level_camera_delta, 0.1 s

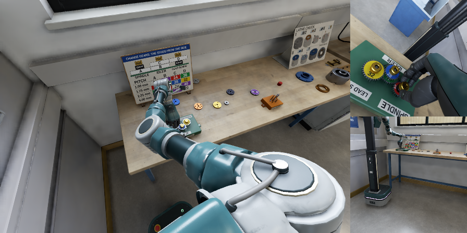R -2 663 422, 3 100 -8, 39 -9 -92, 12, tips 15 28 125, 25 55 126, 5 54 125, -10 43 56, -22 42 51. Base. Head -30 54. Camera 1597, 0 81 58, 100 0 0

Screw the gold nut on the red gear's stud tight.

R499497501500498500501t499500500i500501500m500500500r500499500l500500500 B500500500 E500500
